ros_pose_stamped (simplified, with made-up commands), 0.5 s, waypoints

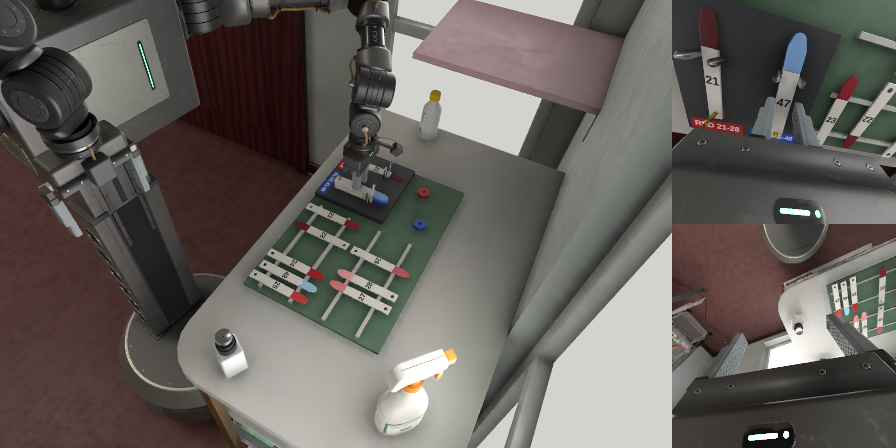R 340 -160 405, 0 0 -100, 0 100 0, 110. L 423 401 75, 0 0 -100, 17 -99 0, 25. Base. Camera 908 -328 952, -39 51 -77, 78 63 2
right_pose: {position: {x: 0.3398, y: -0.1601, z: 0.4045}, orientation: {x: 0.000, y: -1.000, z: 0.000, w: 0.000}}
right_gripper: {position: 0.1100}
left_pose: {position: {x: 0.4235, y: 0.4005, z: 0.0752}, orientation: {x: 0.996, y: 0.085, z: 0.002, w: 0.000}}
left_gripper: {position: 0.0253}
base: {forward: 0.0000, left: 0.0000, turn_left: 0.000}

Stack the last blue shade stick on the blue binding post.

right_pose: {position: {x: 0.3398, y: -0.1603, z: 0.4044}, orientation: {x: 0.000, y: -1.000, z: 0.000, w: 0.000}}
left_pose: {position: {x: 0.4364, y: 0.2136, z: 0.0857}, orientation: {x: 0.996, y: 0.085, z: 0.002, w: 0.000}}
base: {forward: -0.0002, left: 0.0000, turn_left: 0.000}
